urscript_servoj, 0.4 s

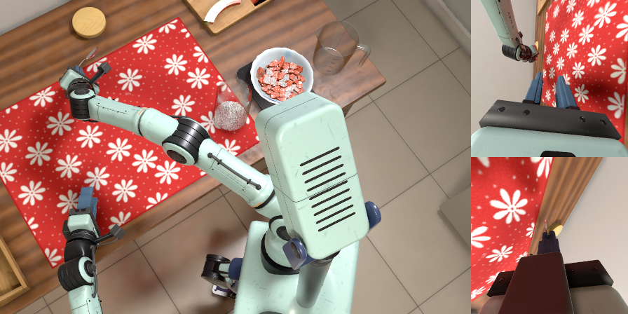R joints 6 52 -15 49 119 -42 131, 590 -487 95, 37 -66 -65, 81 -11 58, 1. L joints 27 59 78 94 133 -31 -115, 436 -119 206, 19 -87 -45, -24 40 -88, 28. Torso joints 267. Camera 128 215 1658, -1 -33 -94, -98 -19 8
servoj([0.1052, 0.9085, -0.2602, 0.8473, 2.0837, -0.7403, 2.2832]) # right
rq_move(252) # right
servoj([0.4704, 1.0308, 1.3536, 1.6438, 2.3198, -0.5486, -2.0088]) # left
rq_move(178) # left
set_torso([0.267])

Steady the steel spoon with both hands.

servoj([0.0545, 0.8478, -0.5275, 1.0555, 2.1204, 0.0640, 2.6268]) # right
rq_move(255) # right
servoj([0.5121, 1.0819, 1.3351, 1.6971, 2.3972, -0.3785, -1.9485]) # left
